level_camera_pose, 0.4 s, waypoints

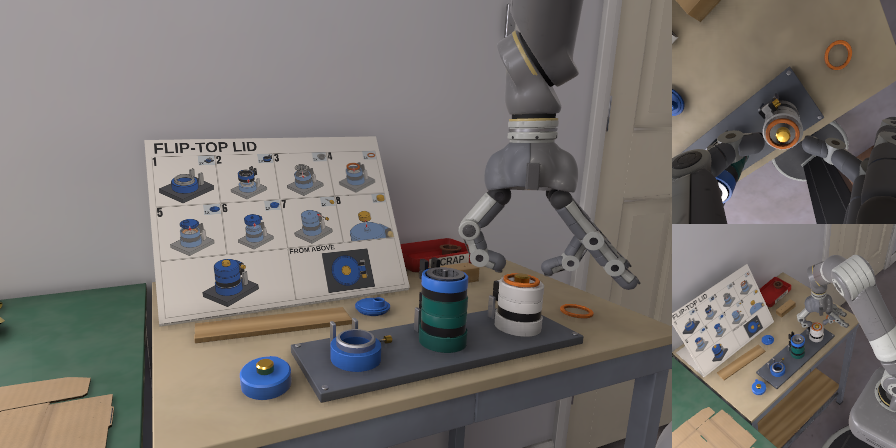R 258 206 613, 2 100 -1, 95 -3 -32, 45, tips 0 -36 158, 30 122 159, 0 32 160, -30 119 162. Base. Camera 303, 0 22 97, 100 0 0
R565551403502600499595497468045t500500500i500500500m500500500r500500500 B500500500

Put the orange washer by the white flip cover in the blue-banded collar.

R565554404502600499595497468044i500503497r500507494
